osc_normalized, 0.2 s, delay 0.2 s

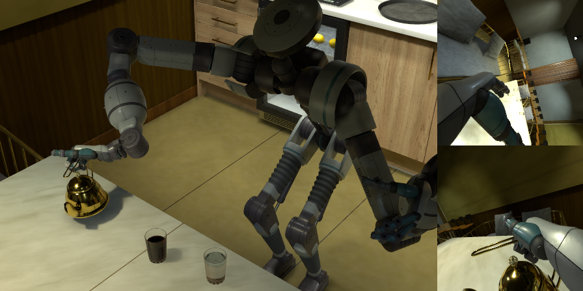R 856 -377 901, 80 -6 -59, 10 -97 23, 0, tips 84 118 99, 32 57 73, 7 55 67. L 624 598 1135, 72 -69 11, -67 -64 38, 119, tips 21 14 152, 30 -130 154, 6 -130 154. Camera 1731 1066 2050, -63 -56 -54, -65 76 -2

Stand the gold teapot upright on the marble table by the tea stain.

[0.000, 0.000, 0.000, 0.000, 0.000, 0.000, 1.00, 0.000, 0.000, 0.000, 0.000, 0.000, 0.000, 0.000, 0.000, 0.000, 0.000, 0.000, 0.000, 0.000, 0.000, 0.000, -1.00, 0.000, 0.000, 0.000, 0.000, 0.000, 0.000, 0.000, 0.000, 0.000]
